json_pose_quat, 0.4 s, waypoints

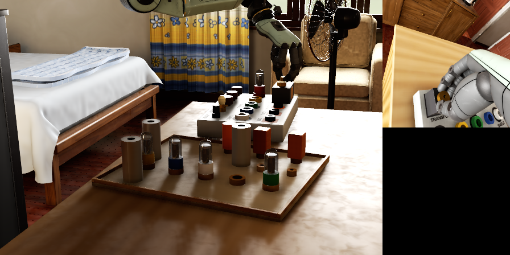R 681 357 114, 0 0 -100, 81 -59 0, 15, tips 19 37 148, 31 71 149, 8 72 149, -14 52 67. Camera 911 -1252 433, -29 91 -28, 95 30 -2
{"arm": {"position": [0.681, 0.357, 0.114], "rotation": [0.000, 0.892, 0.453, 0.002], "gripper": 0.015, "thumb": [0.019, 0.037, 0.148], "index": [0.031, 0.071, 0.149], "middle": [0.008, 0.072, 0.149], "ring": [-0.014, 0.052, 0.067]}}

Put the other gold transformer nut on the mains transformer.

{"arm": {"position": [0.681, 0.358, 0.115], "rotation": [0.003, 0.943, 0.333, -0.001], "gripper": 0.001, "thumb": [0.023, 0.051, 0.144], "index": [0.030, 0.063, 0.147], "middle": [0.008, 0.068, 0.148]}}
